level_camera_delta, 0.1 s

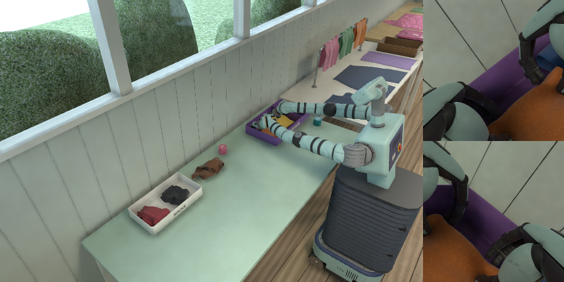R 312 1234 1835, -24 96 -13, -82 -13 55, 25, tips 13 21 104, 18 58 105, 4 58 105. L 253 1235 1766, 8 96 26, 69 13 -71, 25, tips 13 -21 104, 18 -59 105, 3 -59 105. Base. Camera 1267, -3 59 80, 100 5 0

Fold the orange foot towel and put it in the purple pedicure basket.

R498498502501500502513t498488500i500505500m500505500 L497498502501500501513t498513500i500497500m500496500 B500500500
